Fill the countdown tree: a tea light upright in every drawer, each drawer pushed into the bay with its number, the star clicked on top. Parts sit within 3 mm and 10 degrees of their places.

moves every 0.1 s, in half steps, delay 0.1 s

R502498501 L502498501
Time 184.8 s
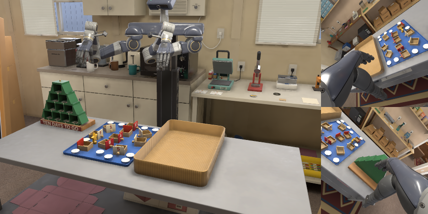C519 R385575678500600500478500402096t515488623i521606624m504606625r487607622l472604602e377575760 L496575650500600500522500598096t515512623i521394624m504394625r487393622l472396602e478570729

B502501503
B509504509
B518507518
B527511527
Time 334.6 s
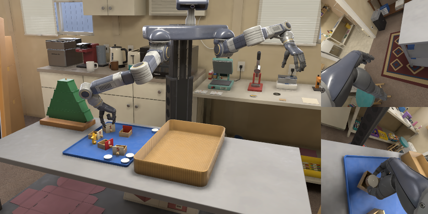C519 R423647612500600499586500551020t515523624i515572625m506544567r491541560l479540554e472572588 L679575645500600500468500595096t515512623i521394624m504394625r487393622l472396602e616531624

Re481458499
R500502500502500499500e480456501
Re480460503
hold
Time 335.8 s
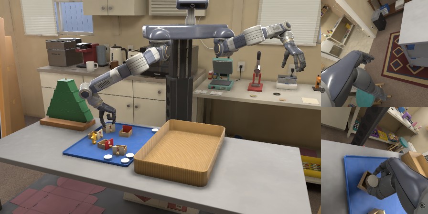C519 R423647612501600500586500551021t514522624i515572625m506544567r490541559l479540554e467561588 L679575645500600500468500595096t515512623i521394624m504394625r487393622l472396602e616530624

Rt501497500i500504500
Rt500495500i500505500
Rt500489500i500510500m500500504r500500502l500500502
Ri500508500m500500506r500498503
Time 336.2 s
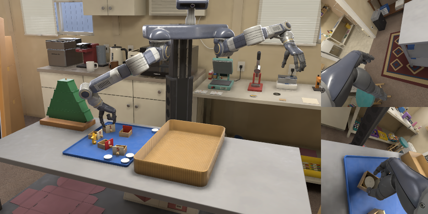C519 R423647612501600500586500551027t515518624i514577625m506544567r491541560l479540554e467561588 L679575645500600500468500595096t515512623i521394624m504394625r487393622l472396602e616530624

Rm500500506
Rr499499503l500500502
Rm500500502
Rl500500502
R501502498502500501500r500501502l500500502
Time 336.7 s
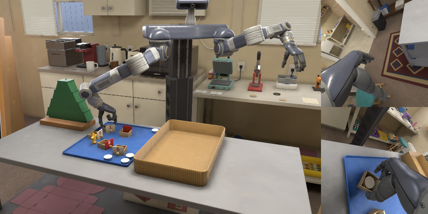C519 R423647612501600500586500551039t515510624i514584625m506543573r490539564l479540557e467561588 L679575645500600500468500595096t515512623i521394624m504394625r487393622l472396602e616530624

R504500493510500506500
R506500490518500512500
R507502488522500515500l500499501e529510491
R509502485527500516500
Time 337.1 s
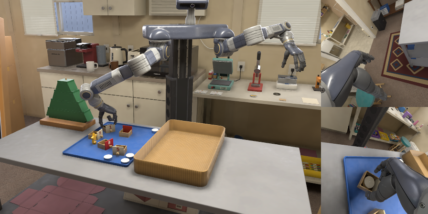C519 R424647612496600507586500551039t515510624i514584625m506543574r490540566l478540559e471563587 L679575645500600500468500595096t515512623i521394624m504394625r487393622l472396602e616530624

R508502483529500515500
R507504488527500516500l501500500e537544499
R501506496520504513500e540590512
R504508493513500509500e541626531
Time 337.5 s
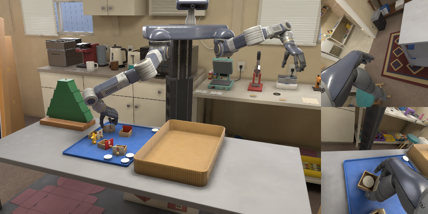C519 R425647610484595527586500551039t515510624i514584625m506543574r490540566l478539560e478569586 L679575645500600500468500595096t515512623i521394624m504394625r487393622l472396602e616531624

R508508490507496502500e529598534
R508506492e512548522
R503504497e503518510
R499502498500498500500
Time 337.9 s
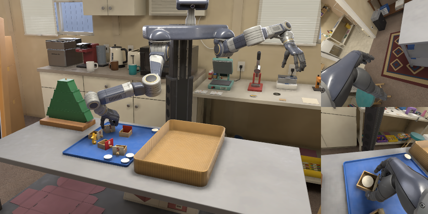C519 R426648609481592534586500551039t515510624i514584625m506543574r490540566l479539559e485589592 L679575645500600500468500595096t515512623i521394624m504394625r487393622l472396602e616531624

R500502500
hold
hold
R503506495498502499500
